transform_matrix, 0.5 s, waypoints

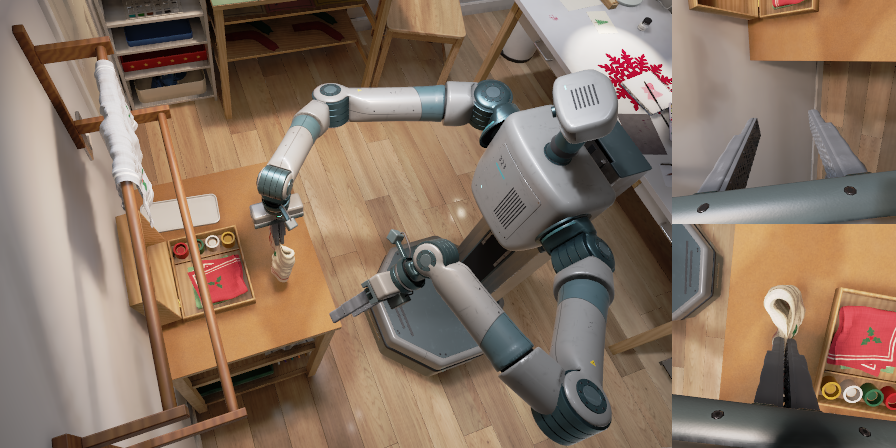R 694 -132 197, -3 10 -99, 100 0 -3, 3. L 637 173 400, 58 -1 -81, -81 -13 -58, 59. Base. Camera 898 434 1448, -26 -40 -88, -93 34 13
right matrix: -0.002 1.000 -0.029 0.694 0.994 0.005 0.105 -0.132 0.105 -0.028 -0.994 0.197; gripper: 0.003
left matrix: 0.101 -0.807 0.582 0.637 -0.991 -0.134 -0.013 0.173 0.088 -0.575 -0.813 0.400; gripper: 0.059
base: 0.000 0.000 0.000

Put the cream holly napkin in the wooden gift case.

right matrix: -0.001 0.999 -0.036 0.693 0.994 0.005 0.106 -0.132 0.106 -0.036 -0.994 0.198; gripper: 0.000
left matrix: 0.101 -0.807 0.582 0.635 -0.991 -0.134 -0.013 0.173 0.089 -0.575 -0.813 0.401
base: 0.024 0.000 0.000
